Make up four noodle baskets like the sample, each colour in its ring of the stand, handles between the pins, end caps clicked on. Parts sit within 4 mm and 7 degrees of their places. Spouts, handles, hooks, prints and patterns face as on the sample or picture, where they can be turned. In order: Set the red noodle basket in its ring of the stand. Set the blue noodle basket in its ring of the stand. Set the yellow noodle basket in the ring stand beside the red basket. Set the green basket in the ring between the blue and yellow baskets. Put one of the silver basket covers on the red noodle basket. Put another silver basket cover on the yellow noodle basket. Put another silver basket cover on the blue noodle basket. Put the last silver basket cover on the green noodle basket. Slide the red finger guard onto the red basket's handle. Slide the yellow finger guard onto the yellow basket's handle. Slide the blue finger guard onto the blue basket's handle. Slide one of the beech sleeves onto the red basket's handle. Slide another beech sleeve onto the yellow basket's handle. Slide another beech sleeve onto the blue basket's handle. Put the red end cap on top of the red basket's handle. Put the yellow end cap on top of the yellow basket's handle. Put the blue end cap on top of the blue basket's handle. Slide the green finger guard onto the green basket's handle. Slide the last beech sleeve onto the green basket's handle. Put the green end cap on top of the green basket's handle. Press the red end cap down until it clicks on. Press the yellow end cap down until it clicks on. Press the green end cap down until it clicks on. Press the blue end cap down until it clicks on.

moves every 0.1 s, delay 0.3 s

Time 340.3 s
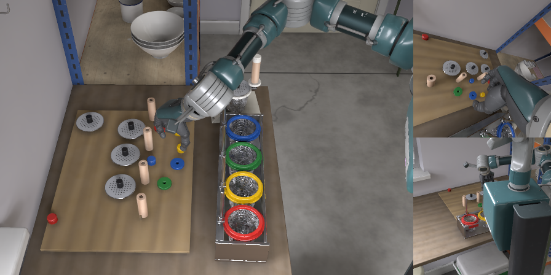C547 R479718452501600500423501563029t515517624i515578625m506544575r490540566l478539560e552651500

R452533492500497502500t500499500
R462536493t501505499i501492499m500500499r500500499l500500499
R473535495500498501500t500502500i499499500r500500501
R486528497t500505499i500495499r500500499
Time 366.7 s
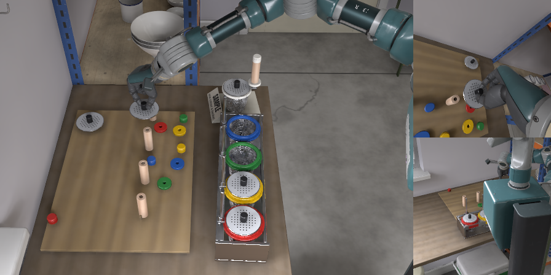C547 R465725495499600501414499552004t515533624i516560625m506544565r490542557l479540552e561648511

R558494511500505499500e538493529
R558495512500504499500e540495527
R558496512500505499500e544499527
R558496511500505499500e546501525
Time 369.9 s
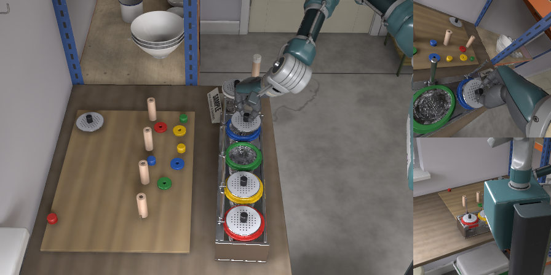C547 R528727483500600500433500574004t515533624i516560625m506545563r490543556l478542551e585648530

R501505499
R501501499
hold
hold
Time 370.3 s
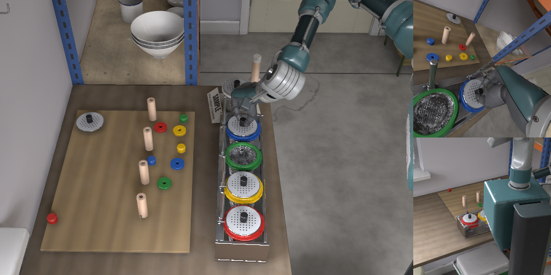C547 R526731484500600500436500577004t515533624i516560625m506545563r490543556l478542551e582650529

hold
R501500498t501506498i501495498
R501501499t499500500i500499500
R501501499t500499500i500501500
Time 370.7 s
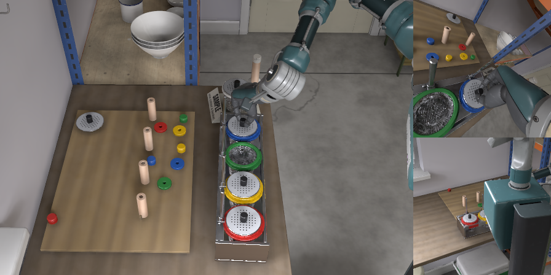C547 R526731484500600500436500577004t515533624i516560625m506545563r490543556l478542551e582651529

R501501499t500498500i500501500
Rt500498500i500502500
R501498499t500497500i500502500
R501489499t500495500i499505500m500498503r500499504l500499503
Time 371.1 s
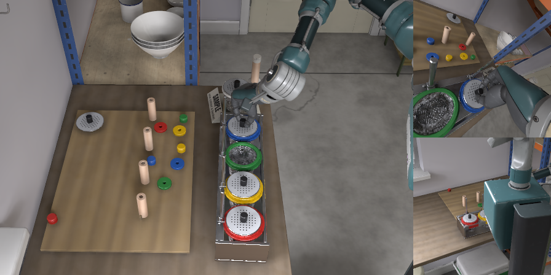C547 R526732484500600500436500577007t515531624i516562625m506545563r490543556l478542551e582651529

R501479499m500499503e505488501
R501467498m500499507r501497504l501498506e508480503
R501457498m500500505r500499505
R501451498r500499505l500500503
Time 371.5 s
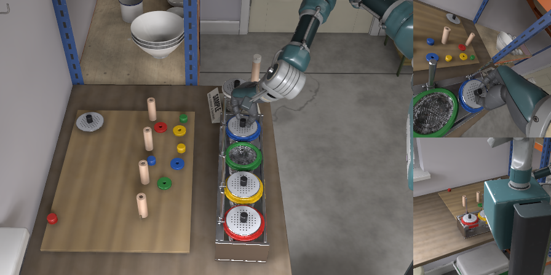C547 R526728484500600500436500577013t515527624i515566625m507544565r490542559l478541553e583649530

R501452499m500500502r500501503l500500502
R501458498m500500502r500500502
R501466498500499500500m500500502r500500502l501500501e509484500
R501477498m500500502l501500501
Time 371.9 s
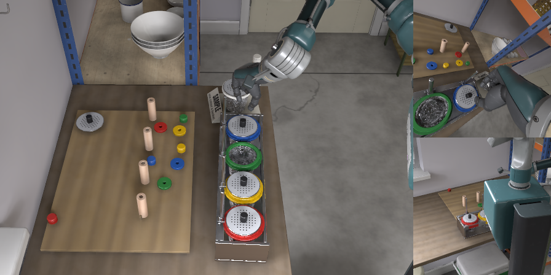C547 R526712484499600500436500577015t515526624i515568625m507544570r490540564l478540558e586642531

R501486499m500500502
Rm500500502
R500498499
hold
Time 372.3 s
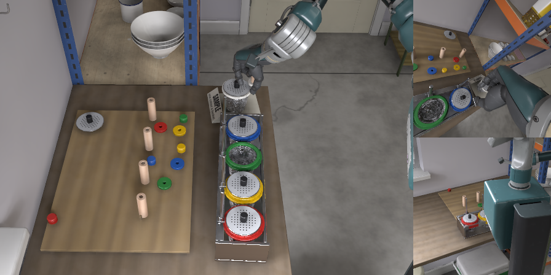C547 R526700483500600500435500576014t515526624i515568625m507543573r490540566l479539559e590636531

hold
hold
B500499503
B498495509
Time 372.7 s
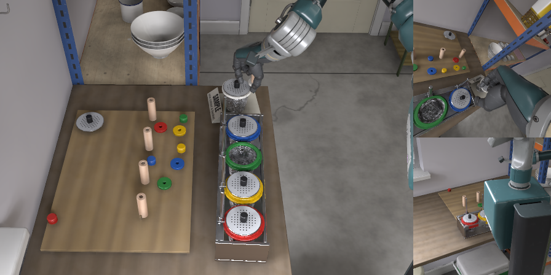C547 R526699484500600500435500576014t515526624i515568625m507543574r490540566l479539559e590636531

B497489520
B495482531
B494476542
B492471551
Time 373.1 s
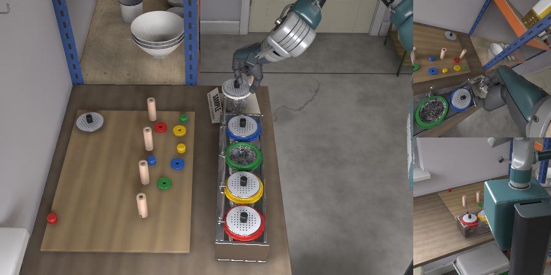C547 R525699482500600500433500575014t515526624i515568625m507543574r490540566l479539559e588636531

B491467560
B490462568
B489459575
B489455580
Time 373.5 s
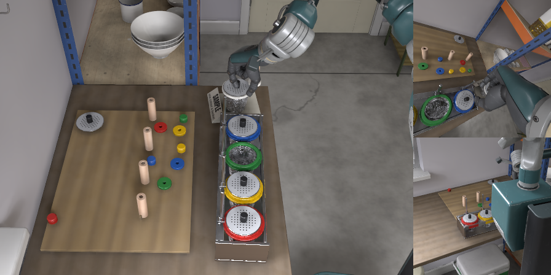C547 R522699478500600500424500565014t515526624i515568625m507543574r490540566l479539559e578636535

B489454583
B489452586
B489451587
B489451587
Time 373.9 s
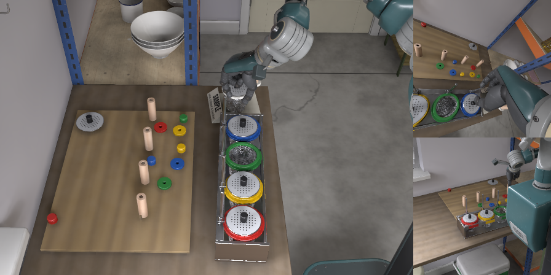C547 R519699469500600500412500547014t515526624i515568625m507543574r490540566l479539559e561636537

B489453584
B489455581
B490457577
B490460571
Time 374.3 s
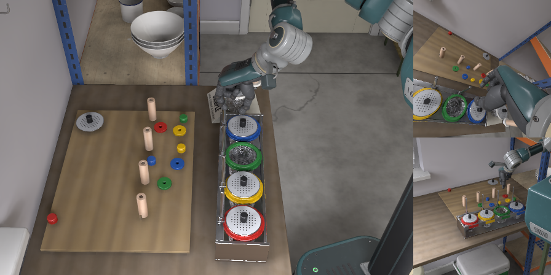C547 R516699459500600499403500524014t515526624i515568625m507543574r490540566l479539559e541636535

B491465564
B492470555
B493475546
B494480536
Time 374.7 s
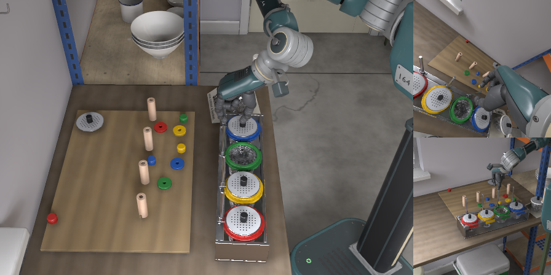C547 R516699451500600500400500506014t515526624i515568625m507543574r490540566l479539559e528636531

B496486526
B498492515
hold
hold
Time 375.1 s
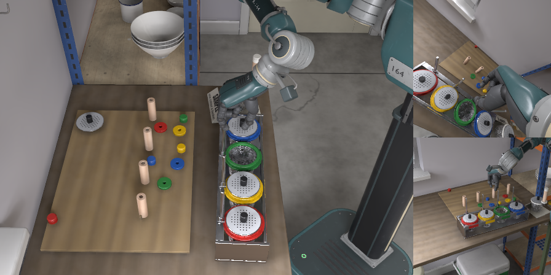C547 R518699446500600500400500493014t515526624i515568625m507543574r490540566l479539559e517635525

hold
hold
hold
hold
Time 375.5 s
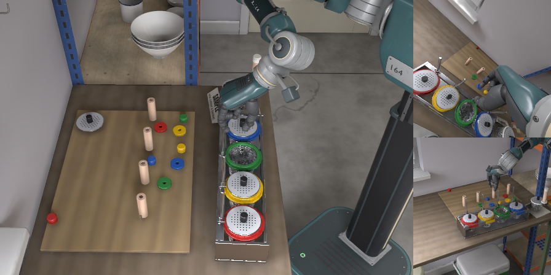C547 R518699445500600500400500492014t515526624i515568625m507543574r490540566l479539559e517635525

hold
hold
R490503498i500501500
R477506497500501500500
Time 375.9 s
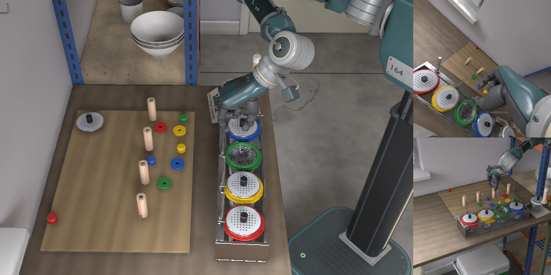C547 R518699445500600499400500492014t515526624i515568625m507543574r490540566l479539559e517636525

R461511496500503500500
R452514496500503500500
R447517498500503500500e499510504
R446517501500503500500e499508503
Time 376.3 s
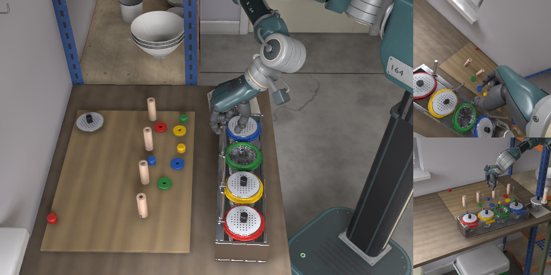C547 R509702444500600500400500494015t515526624i515569625m507543574r490540566l479539559e517638526

R445517504499504501500e499508502
R446518506499504501500
R447519510500504501500
R447518513500503501500
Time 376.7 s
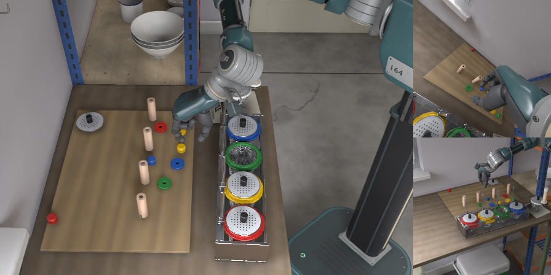C547 R487709445501600500400501498015t515526624i515569625m507543574r490540566l479539559e516641527

R448519518500504501500
R450519522499504501500e499509500
R453519526499504501500
R454518529500504501500
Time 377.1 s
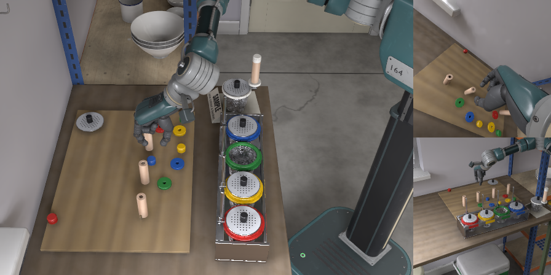C547 R465717450500600500400500503015t515526624i515569625m507543574r490540566l479539559e515646527

R457520533500504500500
R459520536500504500500
R462519539500504501500e500512501
R465518542500504501500e500511501
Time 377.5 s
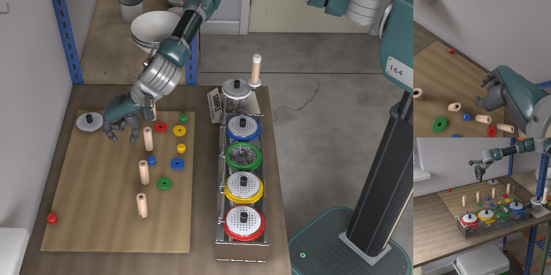C547 R448724461500600500400500508015t515526624i515569625m507543574r490540566l479539559e515649527

R469517544500503501500e500512502
R471517547500503501500e500515502
R474517548500503501500e501515502
R476516549499504501500
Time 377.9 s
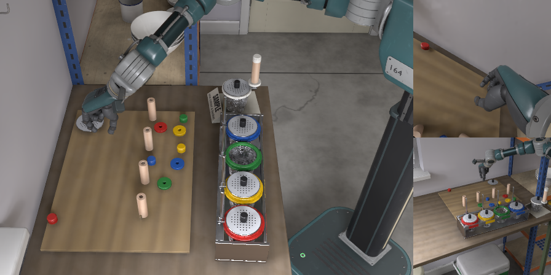C547 R431733479501600500401501514015t515526624i515569625m507543574r490540566l479539559e515655528

R480515545
R484512540500503500500
R491507528
R496504516
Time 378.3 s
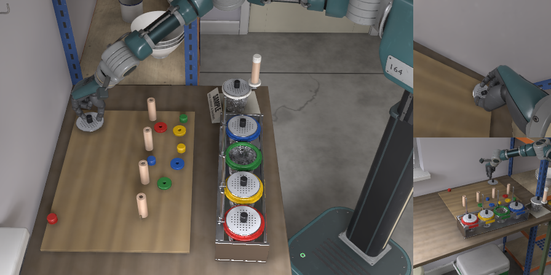C547 R421740499500600500402500518015t515526624i515569625m507543574r490540566l479539559e516661529

R500501506
hold
hold
hold
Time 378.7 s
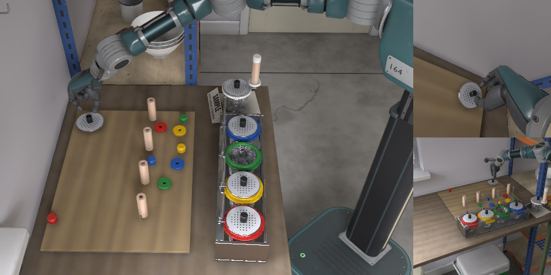C547 R417742507501600500402501520015t515526624i515569625m507543574r490540566l479539559e516664529

hold
hold
hold
R504497499
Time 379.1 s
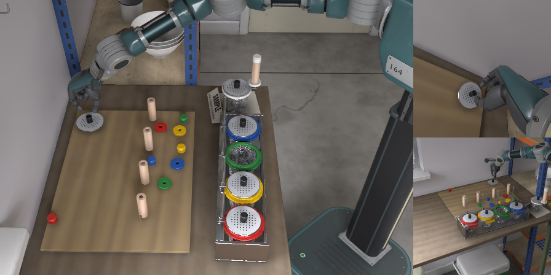C547 R417742507500600500402500520015t515526624i515569625m507543574r490540566l479539559e516664529

hold
hold
hold
R503510498501501501500
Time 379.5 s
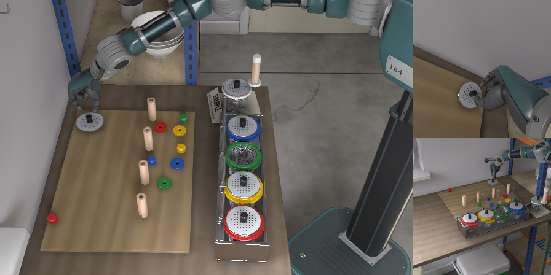C547 R417742507500600500402500520015t515526624i515569625m507543574r490540566l479539559e516664529

R504520496501502501500
R504522496
R503515498
R502507500500500501500
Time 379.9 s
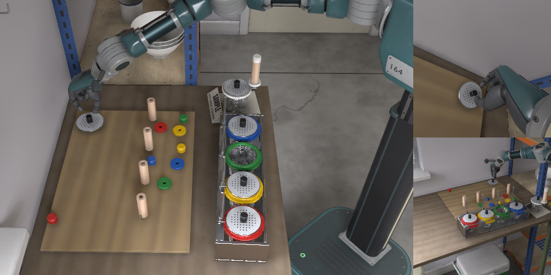C547 R418746506500600501402500521015t515526624i515569625m507543574r490540566l479539559e516666527

hold
hold
hold
hold
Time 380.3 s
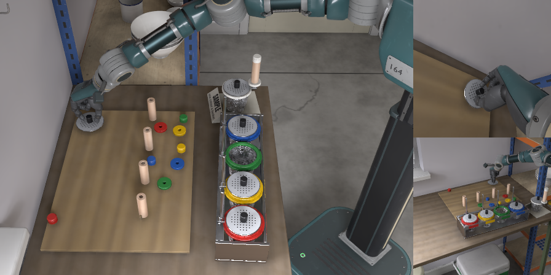C547 R417750506499600501402499521015t515526624i515569625m507543574r490540566l479539559e515669525

Rt500505500i500495500
Rt500510500i501489500
Rt500504499i500496499
Rt500501500i500499500
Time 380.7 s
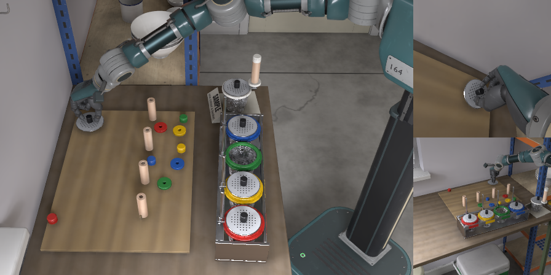C547 R417750506499600501402499521015t515526624i515568625m507543574r490540566l479539559e515669525

Rt500502499i500497499
Rt501508498i501491498m500500498r500500498l500500499
Rt501512497i502487497m500500497r500500497l500500497
Rt501512496i502488496m500500497r500500497
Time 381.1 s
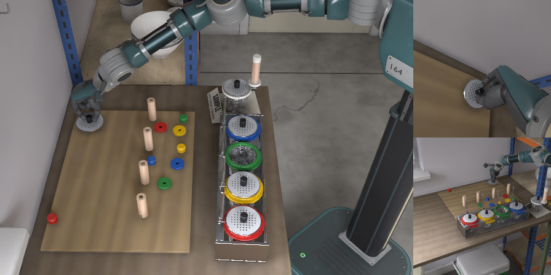C547 R417750506499600501402499521006t515532624i515562625m507543574r490540566l479539559e515669525

R504492499m500500497r500500497l501500497
R505481497t501512496m500500497r500500497
R509470490500502500500t501512497m500500497r500500497l501501498e500480509
R517463478500503500500m500500497r500500497l500500498e498473508
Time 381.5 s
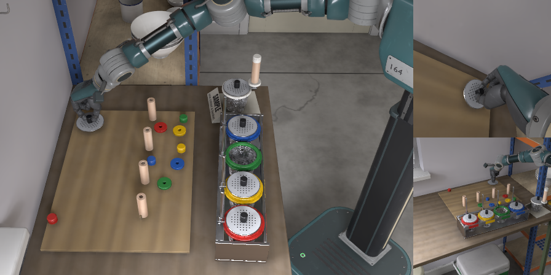C547 R418750506499600501402499521003t515533624i516560625m507543571r490540563l479539557e515669525

R525462468500504500500
R531465462500505500500m500500497r500501497l500500498
R535470462500506500500
R538473463500506499500m500500497l500501498
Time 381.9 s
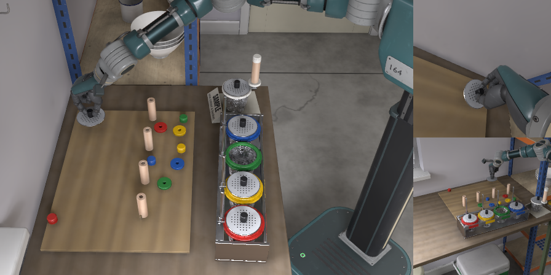C547 R423737498499600501403499525004t515533624i516560625m507544567r490540559l479540554e516658531

R541475465501506499500
R543476466501506499500m500501498r499501499l500501499e500485496
R545478468500506499500
R547479469500506499500
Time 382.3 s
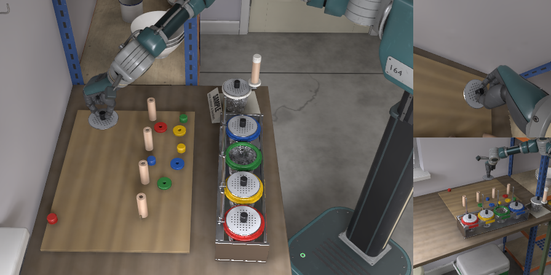C547 R435727485499600501405499532004t515533624i516560625m507544564r490541557l478541552e516653533

R548481472500506499500r500502499l500501500
R549480472500506499500
R550481474500506499500e499488490
R552481475500506499500
